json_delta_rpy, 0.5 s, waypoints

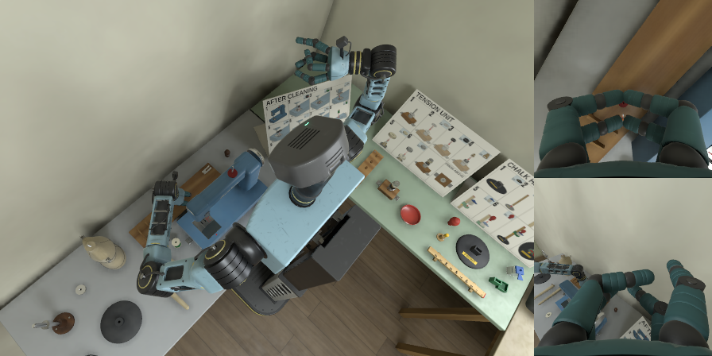R 303 -265 619, 78 56 -28, 61 -79 10, 25, tips 19 24 104, 19 66 131, -19 14 131, -19 -14 131. L 446 157 29, 11 -14 -98, -78 -63 0, 0, tips 19 7 108, 19 -6 108, -19 -7 108, -19 7 108. Base. Camera 0 307 1290, 18 -35 -92, -73 -68 12

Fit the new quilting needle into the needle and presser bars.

{"right": {"position": {"x": 0.0, "y": -0.1, "z": 0.0}, "rotation": {"roll": 0.0, "pitch": -0.1, "yaw": 0.0}, "grip": 0.23, "thumb": {"thumb_x": 0.0, "thumb_y": 0.2, "thumb_z": -0.3}, "middle": {"middle_x": 0.0, "middle_y": 0.5, "middle_z": 0.4}, "ring": {"ring_x": 0.0, "ring_y": -0.5, "ring_z": 0.7}}, "left": {"position": {"x": 1.0, "y": -4.5, "z": 21.9}, "rotation": {"roll": -7.6, "pitch": -5.6, "yaw": -6.5}, "thumb": {"thumb_x": 0.0, "thumb_y": -0.7, "thumb_z": -0.9}, "index": {"index_x": 0.0, "index_y": 1.5, "index_z": -1.0}, "middle": {"middle_x": 0.0, "middle_y": 0.9, "middle_z": -1.0}, "ring": {"ring_x": 0.0, "ring_y": -1.0, "ring_z": -1.0}}, "base": {"forward": 0.1, "left": 0.0, "turn_left": 0.0}}
